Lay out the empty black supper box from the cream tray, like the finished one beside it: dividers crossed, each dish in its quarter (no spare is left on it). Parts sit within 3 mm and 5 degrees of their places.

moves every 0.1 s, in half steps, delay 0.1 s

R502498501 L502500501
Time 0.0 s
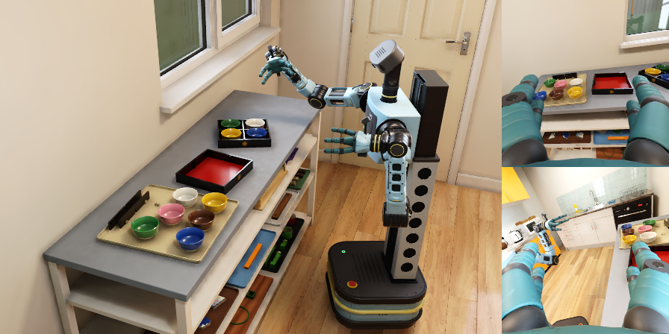C529 R531688796499507400405532503112t519434631i519566631m481566631r481434631e588735850 L571697653405507531532514594112t519566631i519434631m481434631r481566631e634768644

B501501500
B504504501
R503500499 B508509503
B512514504
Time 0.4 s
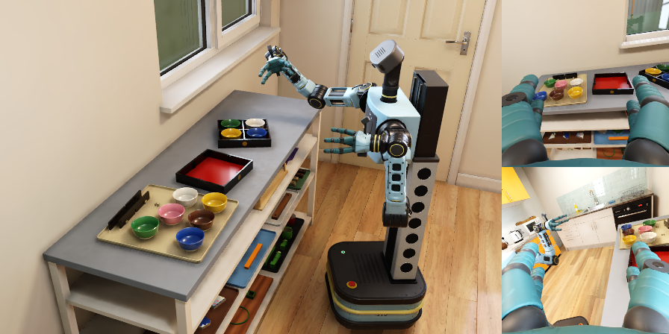C529 R530688796500507400405532503112t519434631i519566631m481566631r481434631e587735849 L571697653405507531532515594112t519566631i519434631m481434631r481566631e634768643

B517519506
B521523507
L502500497 B524527508
B527531509
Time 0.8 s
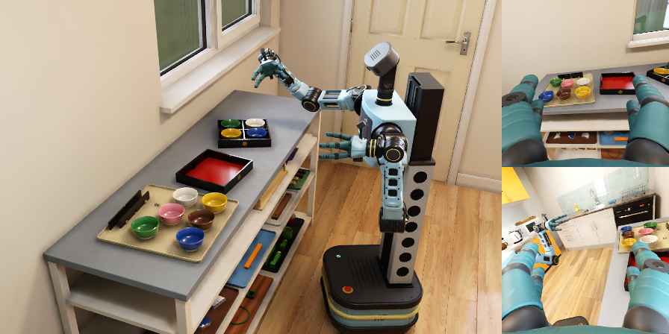C529 R522688784501507400405533501112t519434631i519566631m481566631r481434631e579735841 L564697642405507529530514594112t519566631i519434631m481434631r481566631e629768635

B530535510
R502498497 B534538511
B537541512
B539545514
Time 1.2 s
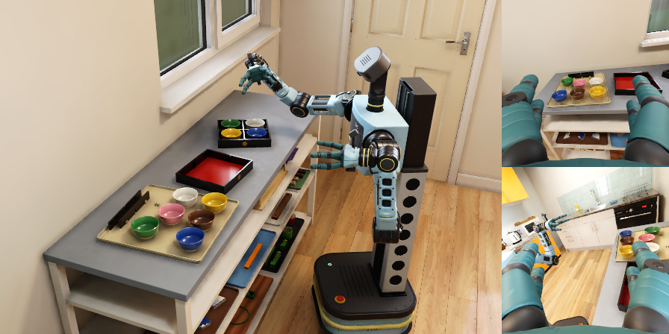C529 R507688765504507400405532498112t519434631i519566631m481566631r481434631e564735824 L555697624404507526527514595112t519566631i519434631m481434631r481566631e619768620

B541548514
B544550515
B546552515
B547553516
